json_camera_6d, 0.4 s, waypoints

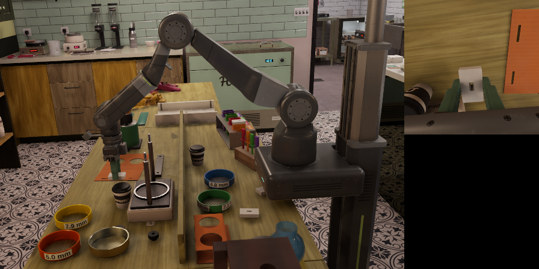R -303 139 1400, 4 94 34, -1 -34 94, 33. Base. Camera 657, -4 -94 -34
{"arm": {"position": [-0.303, 0.139, 1.400], "rotation": [-0.999, 0.044, 0.005, -0.011, -0.341, 0.940], "gripper": 0.033}, "base": [0.000, 0.000, 0.000]}

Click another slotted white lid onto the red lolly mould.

{"arm": {"position": [-0.308, 0.026, 1.359], "rotation": [-0.999, 0.045, 0.005, -0.011, -0.341, 0.940], "gripper": 0.025}, "base": [0.000, 0.000, 0.000]}
